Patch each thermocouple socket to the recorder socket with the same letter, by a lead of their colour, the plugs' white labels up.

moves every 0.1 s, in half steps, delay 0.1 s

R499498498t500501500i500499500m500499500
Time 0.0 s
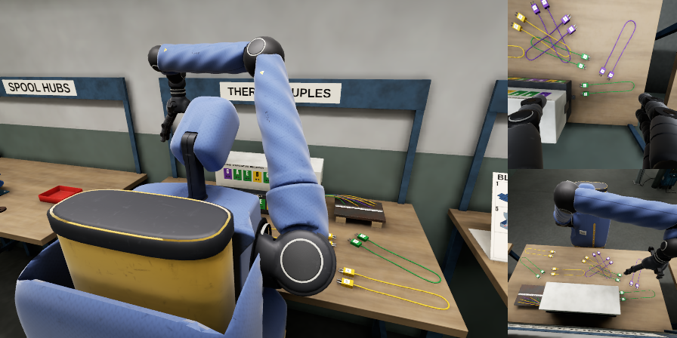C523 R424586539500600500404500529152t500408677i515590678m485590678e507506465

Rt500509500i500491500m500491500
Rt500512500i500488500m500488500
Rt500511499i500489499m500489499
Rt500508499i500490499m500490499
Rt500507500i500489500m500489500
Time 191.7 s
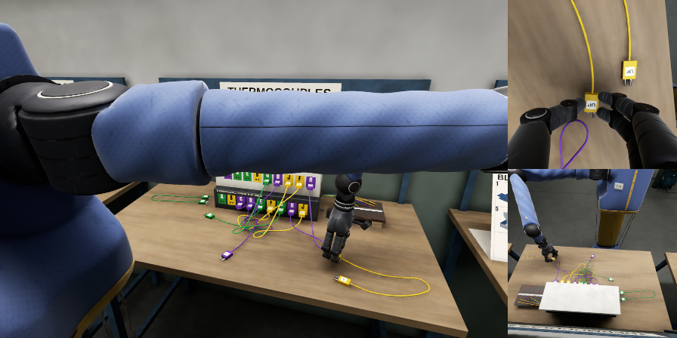C523 R566658437495600500437497423018t500478675i515519677m485518677e583527339

R448390519500520500500e499472506
R426398530500524500500e498474528
R409414537498526501500e499474547
R396434543498528501500e496472568
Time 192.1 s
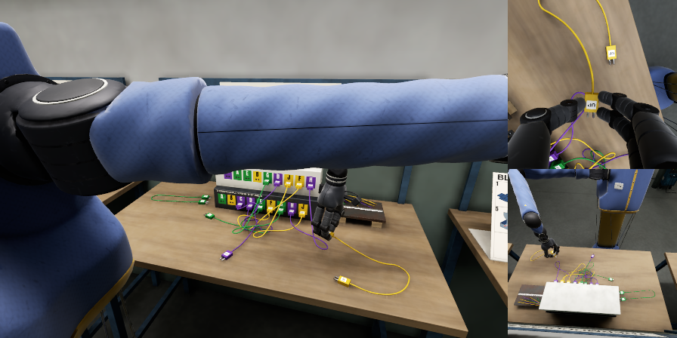C523 R557637441496600502427499432018t500478675i515519677m485518677e583522339

R387446547498530501500
R382456548498532501500
R382460550501532502500e486472592
R381468553501534502500
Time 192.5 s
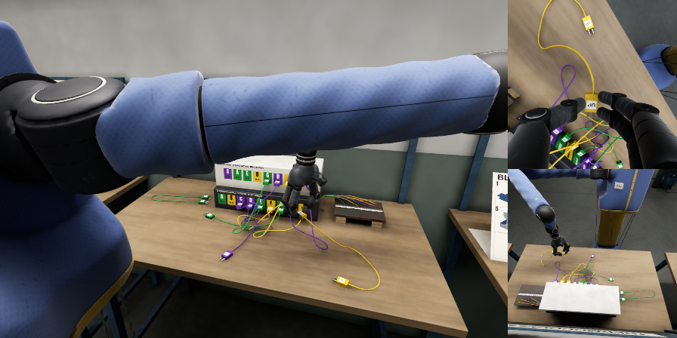C523 R534625451497600502414498449018t500478675i515519677m485518677e582516355

R381474556501534502500e478472605
R382484558499534503500e468458615
R389490558501532502500e461458612
R388494560501532502500e454476617
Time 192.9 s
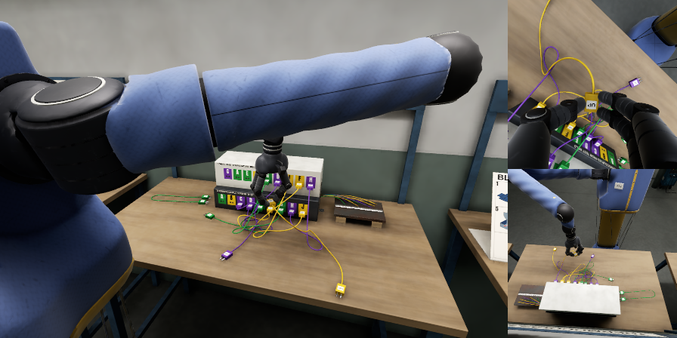C523 R510620463497600504404499472018t500478675i515519677m485518677e576508379

R388500563501532502500e450492617
R387508569501534502500e442502623
R393516570501532502500e439508615
R399526575501530502500e432518616
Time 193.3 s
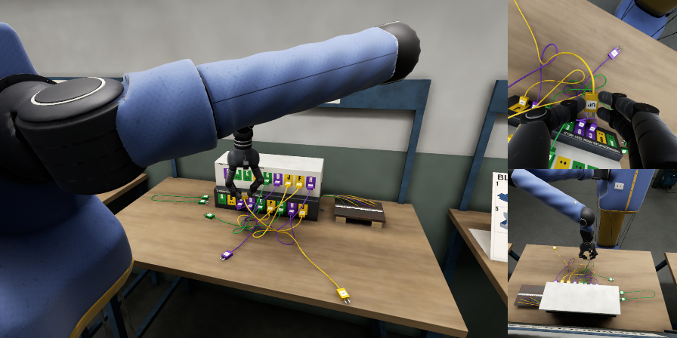C523 R487621477499600504400499495018t500478675i515519677m485518677e565504405

R409536580503528501500t500527488e432524606
R433556583503526501500
R460574586503524501500
R487588587501522502500
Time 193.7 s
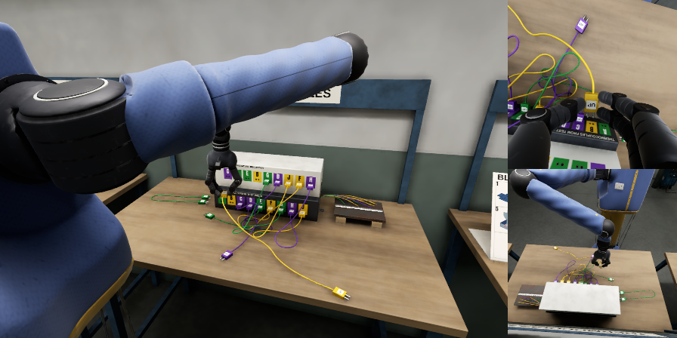C523 R469629494500600505401499516018t500478675i515519677m485518677e550508429

R503594585503516501500e464562547
R512586574503510501500
R515570560e478562525
R514548541
